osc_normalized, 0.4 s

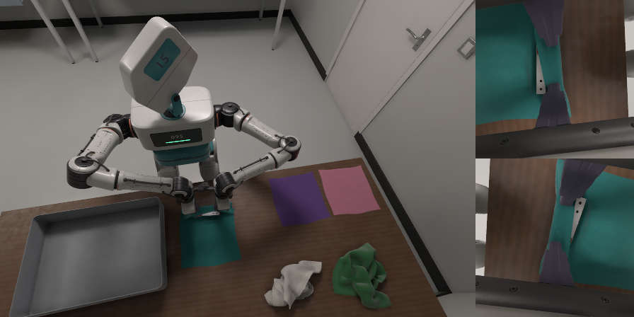R 382 30 846, 0 14 -99, 100 0 0, 0. L 390 125 845, 0 -14 -99, -100 0 0, 0. Base. Camera 748 82 1888, -49 16 -86, 20 98 6

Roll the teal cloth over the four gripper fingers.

[0.000, 0.000, 0.000, 0.000, 0.000, 0.000, 1.00, 0.000, 0.000, 0.000, 0.000, 0.000, 0.000, 1.00, 0.000, 0.000, 0.000]
